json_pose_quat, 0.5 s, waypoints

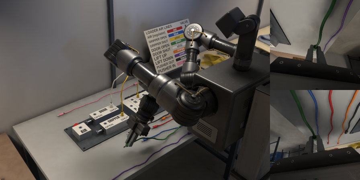R 321 -202 71, -6 -56 -82, 99 -13 2, 12. L 344 314 90, 6 51 -86, -100 7 -3, 12. Base. Camera -459 921 1002, 66 -53 -53, -62 -78 0
{"right": {"position": [0.321, -0.202, 0.071], "rotation": [0.202, 0.720, 0.627, -0.217], "gripper": 0.012}, "left": {"position": [0.344, 0.314, 0.090], "rotation": [0.205, -0.660, 0.703, 0.172], "gripper": 0.012}, "base": [0.000, 0.000, 0.000]}

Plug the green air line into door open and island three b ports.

{"right": {"position": [0.454, -0.170, 0.102], "rotation": [0.021, 0.784, 0.621, 0.014], "gripper": 0.000}, "left": {"position": [0.453, 0.345, 0.130], "rotation": [-0.002, -0.719, 0.693, -0.045], "gripper": 0.000}}
